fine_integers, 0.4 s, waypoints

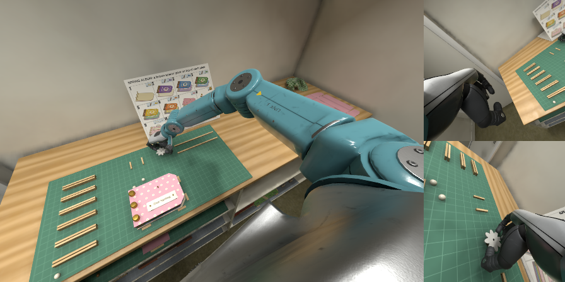R 614 -126 22, 1 0 -100, 80 60 0, 24, tips 17 19 106, 16 74 108, 6 43 71. L 362 417 406, 0 0 -100, -100 0 0, 13, tips 17 -27 107, 17 -67 108, 6 -44 74. Base. Head -37 47. Camera 122 -48 570, 54 -41 -73, -60 -80 0
61396,-12613,2212,13992,28047,10,2441,1673,1948,10615,1632,7444,10756,634,4334,7105,36199,41709,40609,22215,-22180,11,1325,1706,-2693,10689,1731,-6684,10802,627,-4351,7398,0,0,0,-6441,8213

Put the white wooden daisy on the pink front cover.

57978,-10849,6960,14001,28049,12,945,1662,2126,10544,1649,7109,10664,634,4339,6698,36184,41690,40604,22216,-22182,11,1317,1698,-2700,10688,1817,-6653,10801,626,-4358,7415,-4,5,2,-6435,8213
